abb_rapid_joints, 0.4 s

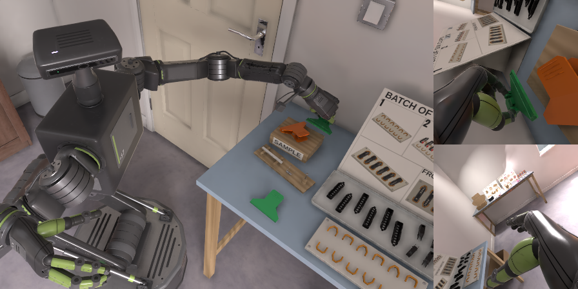R joints 120 132 -46 140 103 -71 99, 224 -404 336, 85 46 -27, 49 -87 6, 96, tips 15 -12 123, 21 106 124, 4 106 125, -13 107 122, -28 104 102. L joints 80 35 -61 68 50 -65 -20, 706 289 94, 35 46 -82, -80 60 0, 16, tips 15 -26 124, 15 -68 125, 6 -45 63, -10 -43 56, -22 -42 51. Torso joints 252. Base. Camera 447 -649 892, -8 68 -73, 98 17 5
T_ROB_R: MoveAbsJ [119.6,132.0,-45.8,140.1,103.5,-71.4,98.6], vmax, fine, tool0;
T_ROB_R: g_MoveTo 96.0;
T_ROB_R: Set_thumb [14.9,-12.0,123.1];
T_ROB_R: Set_index [21.1,105.6,124.2];
T_ROB_R: Set_middle [3.9,106.3,125.3];
T_ROB_R: Set_ring [-12.5,106.7,121.6];
T_ROB_R: Set_little [-28.2,104.3,102.2];
T_ROB_L: MoveAbsJ [80.3,35.3,-60.6,68.2,49.9,-65.0,-19.8], vmax, fine, tool0;
T_ROB_L: g_MoveTo 15.7;
T_ROB_L: Set_thumb [15.0,-25.7,123.7];
T_ROB_L: Set_index [15.0,-68.1,125.1];
T_ROB_L: Set_middle [6.4,-44.7,62.9];
T_ROB_L: Set_ring [-10.0,-42.5,56.1];
T_ROB_L: Set_little [-21.9,-41.7,51.2];
Set_torso [251.6];
Set_base [0.0,0.0,0.0];

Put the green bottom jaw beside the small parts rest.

T_ROB_L: MoveAbsJ [80.8,39.1,-58.8,88.2,52.4,-74.8,-13.8], vmax, fine, tool0;
T_ROB_L: g_MoveTo 0.7;
T_ROB_L: Set_thumb [15.7,-40.4,119.6];
T_ROB_L: Set_index [17.3,-52.2,120.8];
T_ROB_L: Set_middle [6.4,-44.7,62.8];
T_ROB_L: Set_ring [-10.1,-42.7,55.8];
T_ROB_L: Set_little [-21.2,-41.0,51.3];
